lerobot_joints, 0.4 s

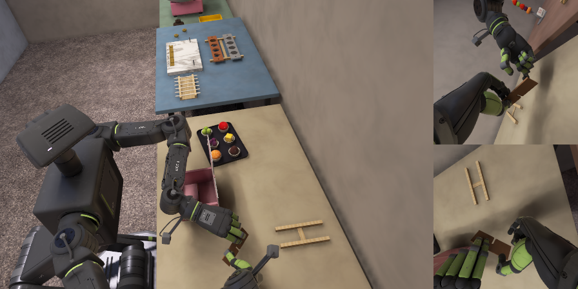R joints 98 65 -83 80 120 -90 72, 479 -302 109, -30 84 -45, 55 -24 -80, 32, tips 16 14 109, 15 79 109, 6 43 74, -10 41 65, -21 39 60. L joints 99 -10 -91 90 27 -71 62, 493 -242 116, 65 -6 -76, -53 68 -50, 0, tips 15 -40 124, 24 -53 125, 6 -53 125, -10 -43 56, -22 -42 51. Torso joints 223. Base. Camera 435 -677 923, 4 72 -69, 99 -14 -8
{"right_j1.pos": 97.9, "right_j2.pos": 65.5, "right_j3.pos": -83.0, "right_j4.pos": 80.4, "right_j5.pos": 119.8, "right_j6.pos": -89.6, "right_j7.pos": 71.8, "right_grip.pos": 33, "right_thumb_x.pos": 15.7, "right_thumb_y.pos": 14.4, "right_thumb_z.pos": 108.7, "right_index_x.pos": 15.5, "right_index_y.pos": 79.3, "right_index_z.pos": 109.2, "right_middle_x.pos": 6.3, "right_middle_y.pos": 43.3, "right_middle_z.pos": 74.2, "right_ring_x.pos": -10.2, "right_ring_y.pos": 40.9, "right_ring_z.pos": 65.2, "right_little_x.pos": -21.5, "right_little_y.pos": 38.6, "right_little_z.pos": 59.6, "left_j1.pos": 99.3, "left_j2.pos": -9.7, "left_j3.pos": -91.3, "left_j4.pos": 90.0, "left_j5.pos": 26.7, "left_j6.pos": -71.0, "left_j7.pos": 61.5, "left_grip.pos": 0, "left_thumb_x.pos": 14.7, "left_thumb_y.pos": -40.3, "left_thumb_z.pos": 123.6, "left_index_x.pos": 24.0, "left_index_y.pos": -52.6, "left_index_z.pos": 124.9, "left_middle_x.pos": 5.6, "left_middle_y.pos": -53.0, "left_middle_z.pos": 124.6, "left_ring_x.pos": -9.9, "left_ring_y.pos": -42.7, "left_ring_z.pos": 56.0, "left_little_x.pos": -21.8, "left_little_y.pos": -41.7, "left_little_z.pos": 50.7, "t1.pos": 222.5, "forward.pos": 0.0, "left.pos": 0.0, "turn_left.pos": 0.0}

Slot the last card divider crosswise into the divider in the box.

{"right_j1.pos": 97.2, "right_j2.pos": 71.6, "right_j3.pos": -78.7, "right_j4.pos": 86.8, "right_j5.pos": 118.5, "right_j6.pos": -80.1, "right_j7.pos": 62.8, "right_grip.pos": 34, "right_thumb_x.pos": 15.7, "right_thumb_y.pos": 14.5, "right_thumb_z.pos": 108.7, "right_index_x.pos": 15.3, "right_index_y.pos": 79.1, "right_index_z.pos": 109.1, "right_middle_x.pos": 6.3, "right_middle_y.pos": 43.4, "right_middle_z.pos": 74.4, "right_ring_x.pos": -10.2, "right_ring_y.pos": 40.1, "right_ring_z.pos": 65.6, "right_little_x.pos": -21.2, "right_little_y.pos": 38.7, "right_little_z.pos": 59.8, "left_j1.pos": 103.5, "left_j2.pos": 3.0, "left_j3.pos": -87.2, "left_j4.pos": 108.8, "left_j5.pos": 39.2, "left_j6.pos": -68.5, "left_j7.pos": 52.3, "left_grip.pos": 0, "left_thumb_x.pos": 17.9, "left_thumb_y.pos": -60.4, "left_thumb_z.pos": 114.7, "left_index_x.pos": 21.2, "left_index_y.pos": -42.1, "left_index_z.pos": 120.3, "left_middle_x.pos": 5.6, "left_middle_y.pos": -44.7, "left_middle_z.pos": 119.8, "left_ring_x.pos": -10.1, "left_ring_y.pos": -43.0, "left_ring_z.pos": 56.0, "left_little_x.pos": -21.5, "left_little_y.pos": -41.7, "left_little_z.pos": 50.6, "t1.pos": 221.7, "forward.pos": 0.1, "left.pos": 0.1, "turn_left.pos": 0.0}
